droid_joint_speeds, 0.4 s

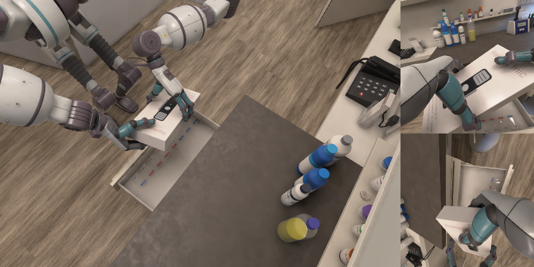R joints 18 132 -4 133 126 0 134, 655 -237 896, 51 84 -19, 17 -32 -93, 56, tips 21 17 153, 30 93 155, 6 93 154. L joints 118 27 -83 130 37 -93 113, 637 -118 862, 16 -36 -92, -98 -16 -11, 119, tips 22 25 145, 30 -140 146, 6 -138 150. Torso joints 252. Camera 1000 -509 1773, -20 38 -90, 81 58 6

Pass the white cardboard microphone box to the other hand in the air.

[0.36, -0.44, -0.12, -0.15, -0.06, -0.54, -0.17, 0.29, 0.000, -0.022, 0.001, 0.000, 0.025, 0.000, 0.000, 0.029, 0.000, -0.02, 0.00, -0.01, 0.00, -0.02, 0.01, 0.00, 0.00, 0.000, 0.000, 0.000, 0.000, 0.000, 0.000, 0.000, 0.000, 0.000, 0.000]
